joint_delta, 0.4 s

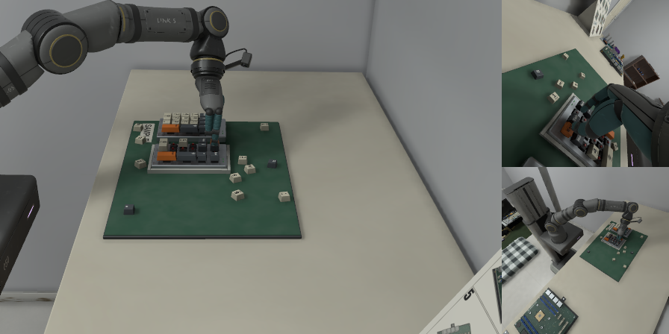R joints -33 55 6 46 -34 102 128, 516 213 55, 1 0 -100, 0 -100 0, 12, tips 13 22 104, 13 57 106, 6 36 60. Torso joints 424. Base. Camera 520 -911 607, 5 87 -48, 100 -4 3

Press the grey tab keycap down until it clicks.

R506499517487527483502499t500500500i500499500m500500502 B500500500
